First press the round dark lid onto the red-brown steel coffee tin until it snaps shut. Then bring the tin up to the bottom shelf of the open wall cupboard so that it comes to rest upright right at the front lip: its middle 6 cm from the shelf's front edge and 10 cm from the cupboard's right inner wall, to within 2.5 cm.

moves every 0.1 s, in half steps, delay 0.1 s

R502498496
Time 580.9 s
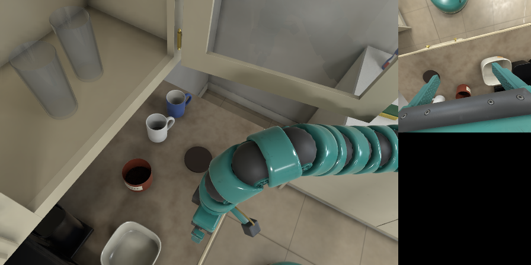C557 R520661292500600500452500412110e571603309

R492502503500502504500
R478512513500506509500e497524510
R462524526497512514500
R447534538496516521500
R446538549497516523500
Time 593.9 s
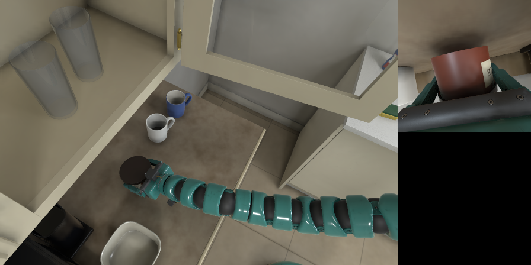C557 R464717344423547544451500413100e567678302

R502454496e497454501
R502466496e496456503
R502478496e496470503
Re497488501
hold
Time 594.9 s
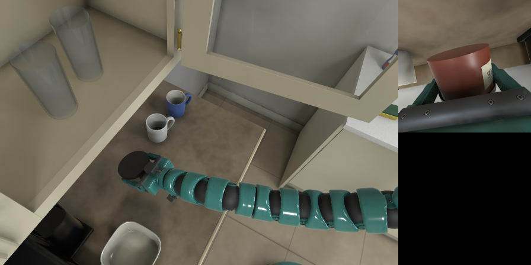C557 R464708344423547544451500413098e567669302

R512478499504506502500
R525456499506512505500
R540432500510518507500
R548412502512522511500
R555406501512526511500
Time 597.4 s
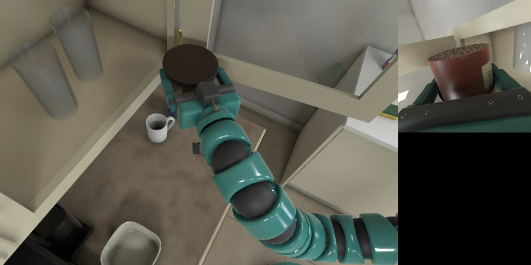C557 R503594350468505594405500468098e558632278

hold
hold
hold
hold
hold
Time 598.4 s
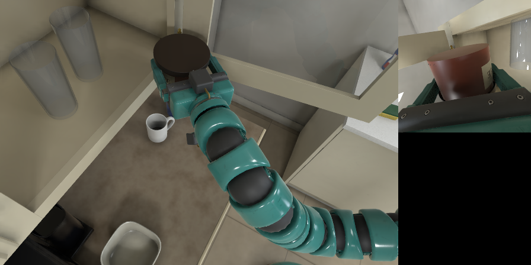C557 R495594355460505591408500460098e557631285

R430510545500476500500
R432508546500480500500
R434506547502482501500
R442510543500486500500
R452508536500490500500
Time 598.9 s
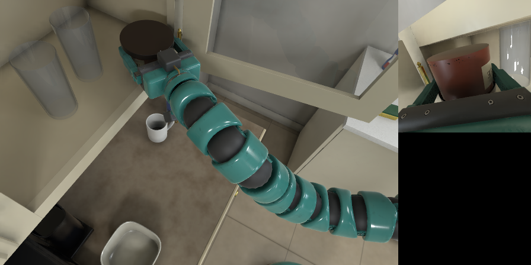C557 R477597368445504583417500445098e554626300

R468508524
R479518514500496500500
R491514504
R498510499
R502508496
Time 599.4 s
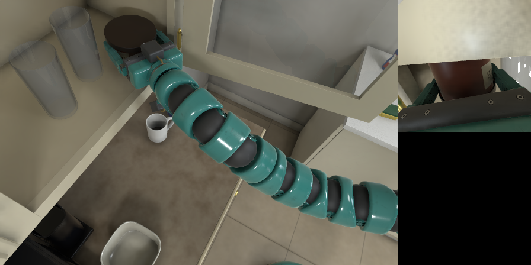C557 R470600374442504581419500442098e553625304

R502506496
hold
R502500496
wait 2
R502500496500500500510
R502500496500500500508
hold
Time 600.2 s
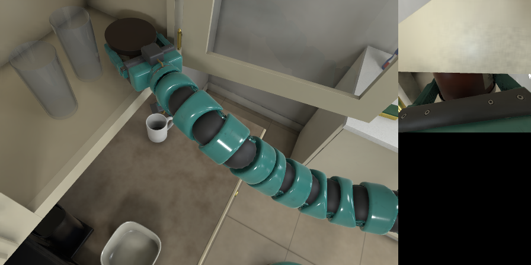C557 R470602374442505581419500442098e553625304

hold
hold
hold
R508496488
R521496472
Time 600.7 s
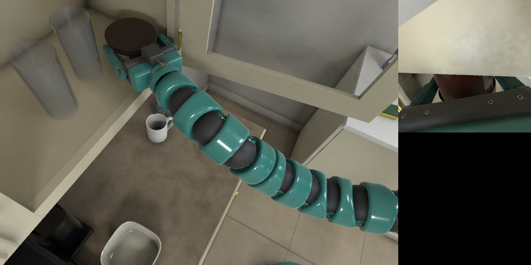C557 R470602373442505581419500442106e553626303

R537498454500502500500
R553496435500506500500
R565494425502512501504
R573494423502516501500
R572492433500518500500
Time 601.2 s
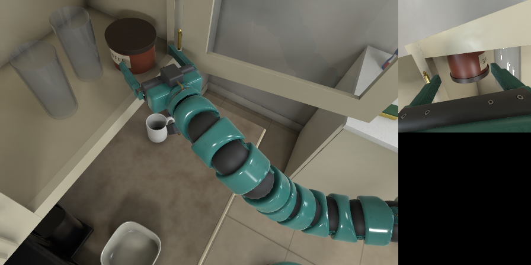C557 R485602358447504585415500447106e558636290

R560492448500518500500
R540492466500512500500
R520494483
hold
R502496496502502501500
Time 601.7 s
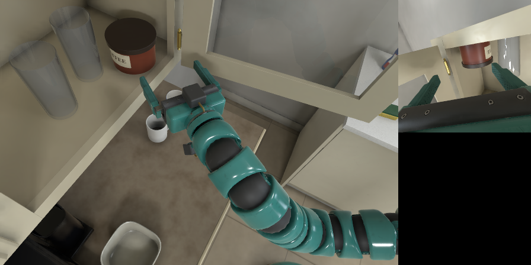C557 R494601351454505589411500454110e560638282

hold
hold
R502496496
hold
hold
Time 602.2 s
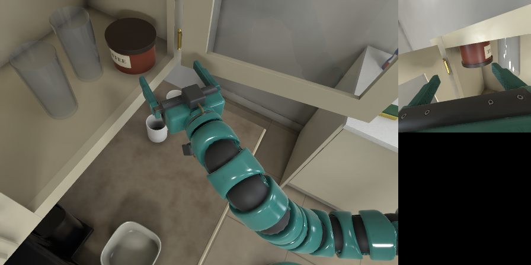C557 R493601350454504589411500454110e560638282

hold
hold
hold
hold
hold
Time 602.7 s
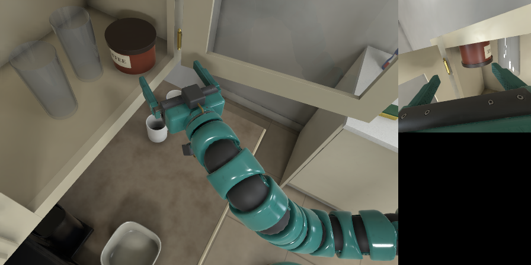C557 R493601350454504589411500454110e560638282

done
